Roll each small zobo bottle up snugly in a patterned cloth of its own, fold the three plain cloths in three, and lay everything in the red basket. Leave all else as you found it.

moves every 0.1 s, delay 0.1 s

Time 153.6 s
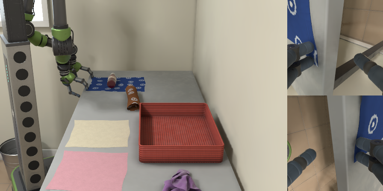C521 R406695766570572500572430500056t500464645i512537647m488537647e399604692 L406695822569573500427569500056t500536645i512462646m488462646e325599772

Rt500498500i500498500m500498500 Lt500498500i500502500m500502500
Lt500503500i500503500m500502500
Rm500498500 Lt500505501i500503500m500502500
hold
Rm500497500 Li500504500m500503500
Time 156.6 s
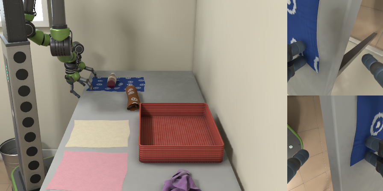C521 R410696765556583501583444500078t500454645i512549646m488549646e399604687 L410696820555583509418556487078t500547646i512451646m488451646e326601781

R493502500500500494500m500495500 L492503500501496495500t500498500i500501500m500501500
R492502500500500494500t500501500i500500501m500495500 L491503500501496495500t500493499i500508500m500508500
R492501501500500494500 L491502500501496494500t500498500i500504500m500504500
R492501501500500494500t500504500m500494500 L491501499501497494500i500507501m500506501
R492500501500500494500 L491501499501497494500t500492499i500509500m500509500
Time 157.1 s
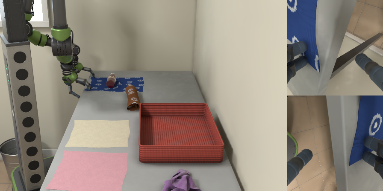C521 R407696765563578501578437500071t500459645i512548647m488546646e400604688 L407696820561578514424562484068t500538645i512453646m488453646e322599778

R493500500500500495500t500503500i500500499m500495500 L492501500501497495500t500498500i500504500m500504500
R495500500500500496500t500502500m500495500 L494501500501497496500i500505500m500505500
R496500500500500497500i500501500m500495500 L496501500501498497500i500505500m500505500
Rm500495500
Rm500495500 L498501499500499499500i500505500m500505500
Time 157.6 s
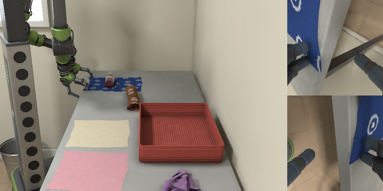C521 R405696766568573500573432501066t500463645i512548646m488543646e400604691 L405696820565574517428568482062t500536645i512457646m488457647e319598775

Rm500495500 Li500505500m500505500
Rm500495500 Li500505500
Lm500505500
Rt500503500i500498500m500498500 Lt500494499
Rt500511499i500492500m500492500 Lt500485497i500512499m500512499
Rt500499500i500496500m500496500 L499501500t500501500i500505500m500505500
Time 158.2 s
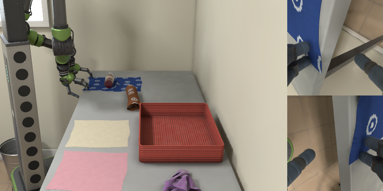C521 R405696766568573501573432501065t500463645i512548647m488542646e399604691 L405696820566573517429568482062t500536645i512458646m488458647e319598774

Rt500497500i500490500m500495500 Lt500500501i500502500m500502500
Rt500496501i500497500m500499500
R499500500i500495500m500499500 L498501500t500495500i500504500m500504500
R498499500t500503500i500495500m500499500 L497500500t500502500i500503500m500503500
R497499500m500499500 L496499500i500505500m500505500
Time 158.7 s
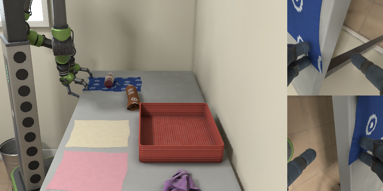C521 R405696766568573501573432501060t500464646i512542647m488541647e399604691 L405696820566573517429568482056t500531645i512458646m488458647e319598774

R497499500500500499500t500505500i500492500 L496499500500500500500t500501500i500508500m500508500
R496499499t500502500i500498500m500498500 L496498500500500499500t500500501
R496498499t500510498i500492499m500491499 L496498500t500493499i500505500m500505500
R497498499500500499500t500503500i500493500m500494500 L495499500500500499500t500498500i500502500m500502500
R498497500500500498500t500505500i500488500m500488500 L496499501500500499500t500495500i500510500m500510500
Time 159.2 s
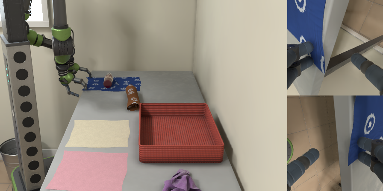C521 R404695766569572501572431501052t500470645i512539647m488539646e400604691 L404695820567573517430569482051t500531645i512462647m488462647e318597773

R498498500t500501501i500488500m500488501 L498498501501500499500i500512500m500512500
R499498500500500498500t500505499i500496499m500496500 L499498500501500498500t500496501i500512500m500512500
R500498499t500502500i500496499m500497499 L499498500t500498500
R501498499500500499500t500506498i500494498m500494498 L499499500500500499500t500491497i500507498m500507498
R501498500500500499500t500512496i500488497m500488497 L500498500500500499500t500497500i500501499m500502499
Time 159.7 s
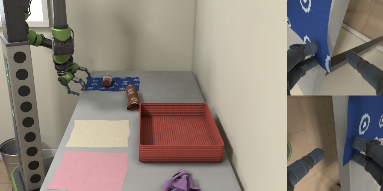C521 R403694766571571501571429500039t500476645i512531647m488532647e399604692 L403694821568571518431570482040t500525646i512469647m488469647e318597771

R502497500t500503500i500494500m500494500 L501498500t500495499i500506499m500506499
R502497500500500499500t500501502i500490501m500490501 L502497500500500499500t500490496i500511497m500512497
R503497499t500499501i500499500m500499500 L503496501t500497501i500506500m500506500
R503497499t500511497i500491498m500491498 L503496501t500499502i500511501m500511501
R504497499t500503501i500494500m500494500 L503496501t500501503i500509501m500510501
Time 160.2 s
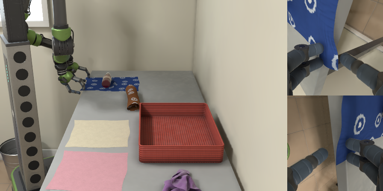C521 R404693766572570501570428500024t500482645i512523647m488523647e400604691 L404693821569570518432572482020t500515643i512477645m488477646e317596771

R504495500t500501502i500490501m500490501 L504496501t500497501i500510500m500510500
R504495500t500500502i500497501m500497501 L504497500t500493498i500505498m500505498
R504496500t500503501i500495500m500495500 L503497500t500483493i500512495m500512495
R503496500t500505500i500494500m500494500 L503496500t500475486i500519491m500519491
R503496500t500505500 L503495500t500477487i500519492m500520491
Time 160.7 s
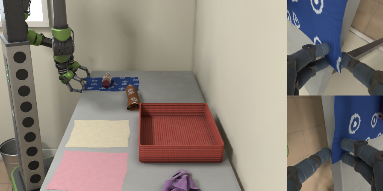C521 R405691766572570501570428500011t500487645i512515647m488515647e400604690 L405692821569570518433572482006t500509643i512486645m488486646e317597771

R502495500t500505500i500495500m500495500 L502496500t500485491
Rt500505500i500494500m500494500 Lm500513494
R501497500t500505500i500494500m500494500 L500498500t500486492
Rt500505500i500494500m500494500 Lm500513494
R500499499t500506499i500493499m500493499
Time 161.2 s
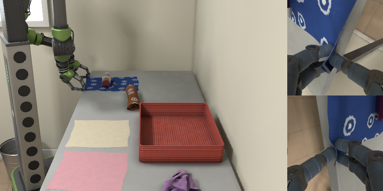C521 R406690766572570501570428500000t500493646i512508647m488508647e400604689 L406690821569570518432572482000t500500639i512490644m488493643e317597772

Rt500505498i500495498m500495498 Li500516493
Rt500509496i500492497m500492497 Lm500514494
hold
Rt500509496m500492497
Ri500493497 Lt500485491
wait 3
L501500500
hold
hold
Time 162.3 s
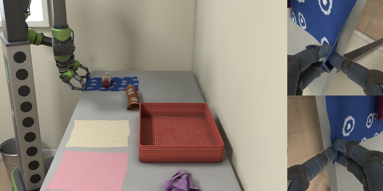C521 R406690766572570501570428501000t500494647i512506648m488507648e400604689 L406690821569570518432572482000t500500640i512490644m488493644e317596771

L500500499
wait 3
R501497500 L500497500499501500500
R502493500 L501494500498501500500
R503488499 L502489501497502500500i500516493
R505483499500500501500m500493497 L504485501495502500500
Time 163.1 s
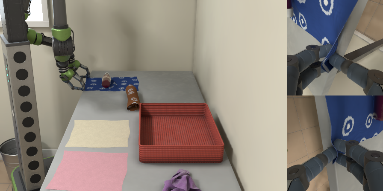C521 R406689766572570501570428501000t500494646i512506648m488506648e400604689 L406690821569570517432571482000t500500640i512490644m488493644e317597771

R508478499 L506480501494503501500m500514493
R510474499500500502500t500509496i500492497m500493497 L508476501493504501500t500485491
R513472499500500503500t500510495i500491496m500492496 L510473502493504502500
R515471499500500503500t500511495 L513472501493504502500
R518471500500500504500i500490496m500491496 L515472501493504503500
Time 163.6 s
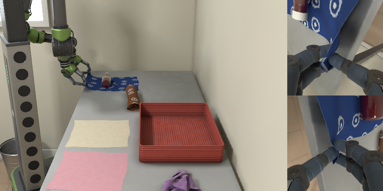C521 R410680765570571501571430501000t500495646i512506648m488505647e401604684 L408682822569572509431569479000t500500640i512491644m488493644e320597770

R520472499500499504500t500512494i500490495 L517473501494504503500
R522473500500499505500t500513494i500489495m500490495 L520474501496503504500
R524475500499499505500t500513493m500489495 L522476500498502504500
R526478500499500505500t500514493i500488495 L524479500500502505500
R528480500499500505500t500515492i500488494m500488494 L526481500501501505500
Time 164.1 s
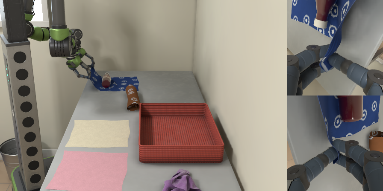C521 R417670766565576501576435501000t500496646i512505647m488505647e399603680 L415671822566575500427564478000t500500640i512491644m488493644e324600775

R530484499500500506500i500487494 L528485500502502506500
R532488499500500507500t500516492m500487494 L530488500502502507500
R534492500500500508500t500517491i500486493m500486493 L531491500501502507500
R535494500500499508500i500485493 L531493500501502507500
R535496500500499508500t500518490i500485492m500485493 L532495500501502508500
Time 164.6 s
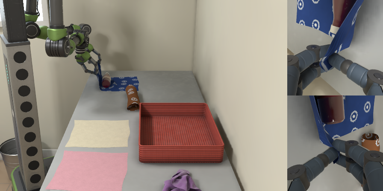C521 R429664766558582501582442502000t500497645i512505647m488505647e396603681 L426665822559581500421558481000t500500640i512491644m488493644e332603784

R534498500500499508500i500484492 L532498500501502508500
R533503499499500509500t500519489m500484492 L532501500501502509500
R533508499499500510500t500520488i500483491 L530505500501502509500
R531511500499500511500m500483491 L529509500501502510500
R529514499500499511500t500521488i500482491 L527512500501502510500
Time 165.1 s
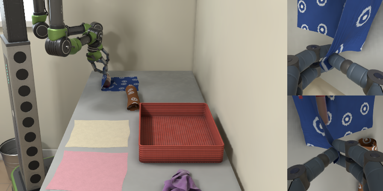C521 R443664766547588501588453503000t500497645i512505647m488504647e395604688 L439665823549587500414549483000t500500640i512491644m488493644e347604793

R525517500500499511500t500522487i500481490m500482490 L524514500501502511500
R522519500500499511500 L521516500501502511500
R518521500500499511500t500523486m500481490 L518517499501503511500
R515521499499500511500t500523485i500480489m500480489 L515518500501503511500
R511521499500500512500t500524485i500479489 L512518500501503511500
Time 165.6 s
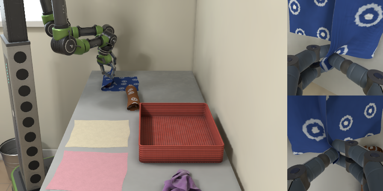C521 R453671766532595501595468504000t500498645i512504647m488504647e400604697 L449672823536593500408536486000t500500640i512491644m488493644e363603798

R508520499500500512500t500524484i500479488m500479489 L509518500501502510500
R505520500500499512500t500525484i500478488m500479488 L506517500501502510500
R502518500500499511500t500525483i500478487m500478488 L503516500501502510500
R500515500500499509500 L502514500500502509500
R499512499500499508500 L501512500500502508500i500516493
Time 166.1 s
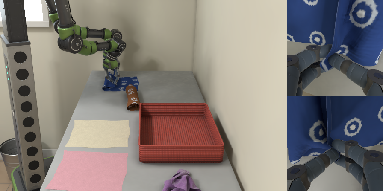C521 R456680766516599500598484505000t500499644i512504647m488504646e407604704 L452679823522598500403522490000t500499639i512491644m488493644e376600801

R499509499500500506500 L500509500500501506500
R498507499500500505500 L499506499500501504500
hold
R499502500
L499500500
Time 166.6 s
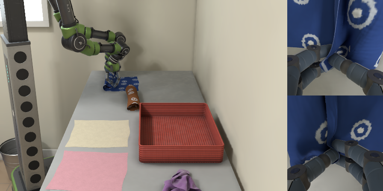C521 R456684766508600500600492506000t500499644i512504647m488504647e411603707 L452683823514599500401514492000t500499639i512491644m488493644e383597803

hold
hold
hold
R500500499t500522486i500480489m500481489 L501499499t500490495i500512495m500511495
R501500499t500511493i500489494m500489494 L502499499t500492496i500510496m500509496
R503499499t500493500i500504499m500505499 L503499499t500497499i500507498m500505498
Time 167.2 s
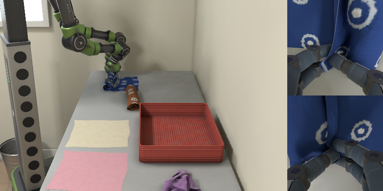C521 R456684766507600501600493506000t500499644i512504647m488504647e411603708 L452683823514599500401514492000t500500640i512491644m488493644e383597803

R503499500t500493502i500503500m500504500 L503499500t500508504i500499501m500498501
R503499500t500483502i500512500m500513500 L503499500t500516505i500494502m500493502
R503500500t500489502i500507500m500507500 L503500500t500517505m500492502
R503500500t500488500i500510500m500510500 L503500499t500515503i500492501m500491501
R503499500t500495500 L503500499t500507501
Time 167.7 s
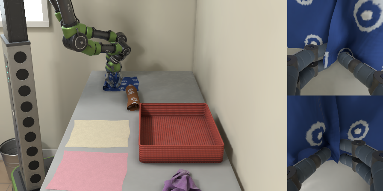C521 R458684766507600500600493506012t500484646i512513646m488513646e412603708 L454683823514599500401514492011t500515645i512486646m488486646e385596803

R502499500i500504500m500504500 L502499499m500497500
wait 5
R499499499 L499499500
hold
hold
hold
R507499498t500499500i500501500m500501500 L507499501t500501500i500499500m500499500
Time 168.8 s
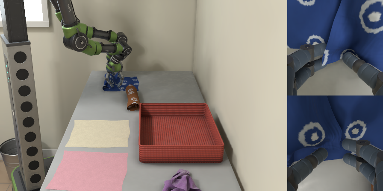C521 R458684766507600500600493506020t500481646i512518646m488518646e412602709 L455683823514599500401514492020t500519645i512482647m488482646e386596803

R515498496 L515498503m500498500
R518494495500500498500t500499500 L519494506501500498500t500501500
R515490494500500495500t500499500i500501500m500501500 L516490507500500495500t500501500i500499500
R509487494500500492500i500501500 L510486508500500492500i500499500
R504485494500500491500t500497500i500503500m500503500 L504485507500500491500t500502500i500498500m500499500
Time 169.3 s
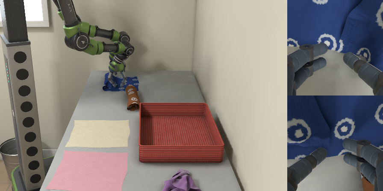C521 R463683765508600501600492506022t500480646i512519647m488519646e414602709 L459682825515599500401515492022t500520645i512481647m488481646e390594805

R500484497500500492500 L500486506500500492500
R498482500500500493500t500496500i500504500m500504500 L499487506500499493500t500503500i500497500m500497500
R496478504500500492500t500494500i500506500m500506500 L499487507500498493500
R494473507500500491500t500496500i500504500m500504500 L499485509500498492500t500504500i500496500m500496500
R490470510500500490500t500490500i500511500m500511500 L497483511500497491500i500496500m500496500
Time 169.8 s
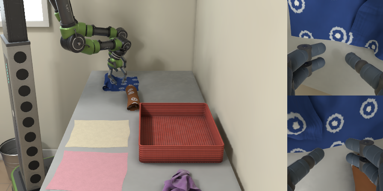C521 R464677764519598501598481506030t500476646i512523647m488523646e409603705 L461677827525597500404525492027t500523645i512478647m488479646e384597804

R486470513500500491500t500497500i500504500m500504500 L496482511499496490500t500504500i500496500m500496500
R479477517500500493500t500490500i500510500m500510500 L494481511499495490500t500504500i500495500m500495500
R474486520t500497500i500503500m500503500 L494482512498495490500t500504500
R470494522501500498500t500489500i500511500m500511500 L493483513497494491500t500506500i500494500m500494500
R467498521t500497500i500504500m500503500 L491485512496494492500t500504500i500496500m500496500
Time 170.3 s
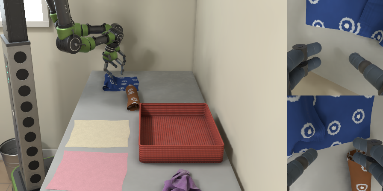C521 R459666770531595501595469506052t500465646i512534647m488534646e405604703 L460670832538592501409538486040t500529646i512472647m488472647e375600804

R466499520t500490500i500511500m500511500 L486486512495493493500t500507500i500493500m500492500
R465499518t500497500i500503500m500504500 L481487511495492494500t500503500i500496500m500496500
R464499518t500489500i500511500m500511500 L476488509495492495500t500508500i500492500m500492500
R464499517501500501500t500496500i500504500m500504500 L472490508495492496500t500504500i500496500m500497500
R463501516t500489500i500511500m500510500 L469492507495492496500t500508500i500492500m500493500
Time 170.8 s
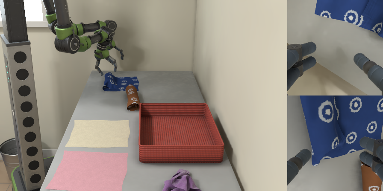C521 R446666778531595501595469506071t500455646i512543647m488544647e403604703 L455664837547588499415545474055t500536646i512465647m488464647e367602803

R464504515t500496500i500504500m500504500 L468493506495492497500t500503500i500496500m500496500
R465510513t500492500i500508500m500508500 L468494505496492497500t500507500i500493500m500493500
R468516511 L468495504496492498500t500504500i500496500m500496500
R471521509t500495500i500506500m500506500 L468496504497492498500t500506500i500494500m500494500
R475523507t500496500m500504500 L470497503497492498500
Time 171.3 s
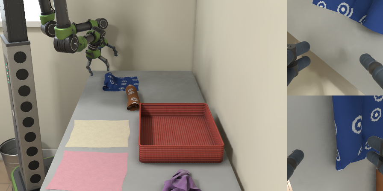C521 R432668784531595502595469505092t500445646i512554647m488554647e402604703 L443662840551586499420547462072t500545646i512456647m488456647e357604799

R480521505 L475498502498494499500t500504500i500496500m500496500
R485517503 L481499501498495499500
R490510501 L488499500m500498500
Rt500500499
hold
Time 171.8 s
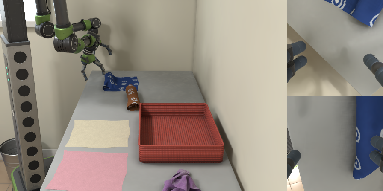C521 R424676787531595502595469505099t500441646i512557647m488558647e401604704 L434661841553585500425547454081t500550646i512451647m488452647e350604795

hold
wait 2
R502503500
R505506500500501500500
R506509501
R506510500
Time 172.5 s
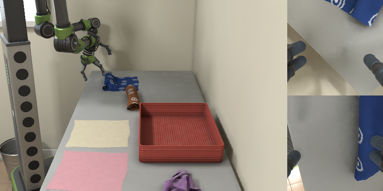C521 R424677787531595502595469505099t500441645i512557647m488558647e401604704 L433661841553585500425547454082t500550646i512451647m488451647e350604794

R506511500
R506511500
R506507500
R507502499
R511499499
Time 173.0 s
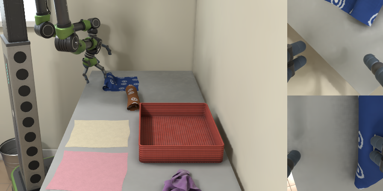C521 R427681787531595502595469505099t500441645i512558647m488558647e402604706 L433661841553585500425547454082t500550646i512451647m488451647e350604794

R515497499
R517496500
R518497500i500500499
R519497500
R519498500
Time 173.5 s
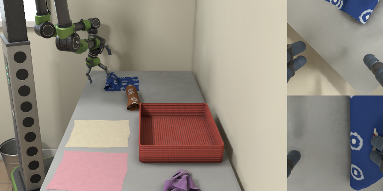C521 R432681787531595502595469505099t500441645i512558647m488558647e403603708 L433661841553585500425547454082t500550646i512451647m488451647e350604794

R519499500
R519500499
R518502499
R518502499i500500501m500498500
R518504499i500499501
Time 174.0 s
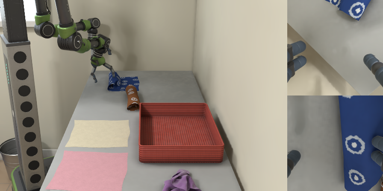C521 R440680788531595502595469505101t500441645i512559646m488560646e405603710 L433661841553585500425547454082t500550646i512451647m488451647e350604794

R518505499m500497500
R516505499i500497501m500496500
R512505499500501501500m500495501
Ri500495501
R503504498
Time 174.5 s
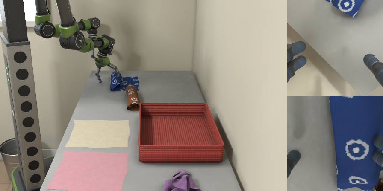C521 R447681788532595502595468504102t500441645i512561646m488560645e408602713 L433661841553585500425547454082t500550646i512451647m488451647e350604794

R500503498500500501500i500494501m500494502
hold
Ri500494502
Ri500494502m500494502
Ri500494502m500494502
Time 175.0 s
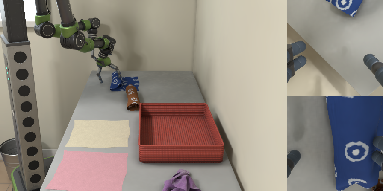C521 R448681788532595502595468504101t500441645i512559646m488559646e408602713 L433661841553585500425547454082t500550646i512451647m488451647e350604794

hold
Rm500495501
Ri500495500
hold
Ri500495500
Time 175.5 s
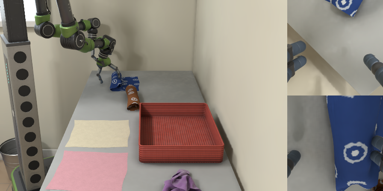C521 R448681788532595502595468504100t500441645i512558647m488558647e408602713 L433661841553585500425547454082t500550646i512451647m488451647e350604794

hold
Rm500496500
Ri500498500
Ri500499500m500499499
Ri500501500m500500499
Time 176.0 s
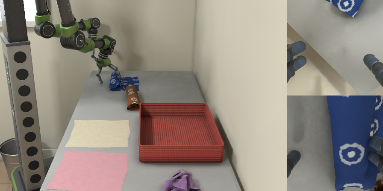C521 R448682788531595502595469504096t500441645i512555647m488555647e408602713 L433661841553585500425547454082t500550646i512451647m488451647e350604794

Rm500501499
R501497499i500501500
R505491499i500501500m500502500
R504486499i500502500m500502500
R497483499m500502500
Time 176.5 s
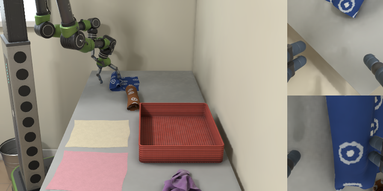C521 R448681788531595502595469504097t500441645i512556647m488555646e408602713 L433661841553585500425547454082t500550646i512451647m488451647e350604794

R486485498
R477489498m500501500
R472496498
R470505498
R476511498
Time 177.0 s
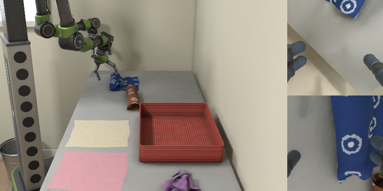C521 R443676788531595502595469504099t500441645i512557647m488557646e406603710 L433661841553585500425547454082t500550646i512451647m488451647e350604794

R487516499
R498516499
R505510499
R508504499
R511501498m500498501
